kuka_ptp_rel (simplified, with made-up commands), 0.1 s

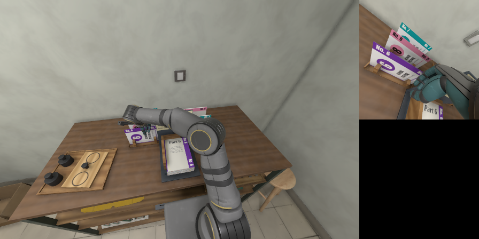R joints -3 34 47 83 -55 67 81, 504 254 185, -13 4 -99, 94 -31 -13, 13, tips 13 27 104, 18 52 105, 3 52 106. Torso joints 576. Base. Camera 22 145 695, 73 -13 -67, -17 -99 0

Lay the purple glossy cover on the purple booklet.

PTP_REL {A1 -0.74, A2 0.93, A3 -1.03, A4 -0.66, A5 -3.14, A6 -3.37, A7 -0.80}
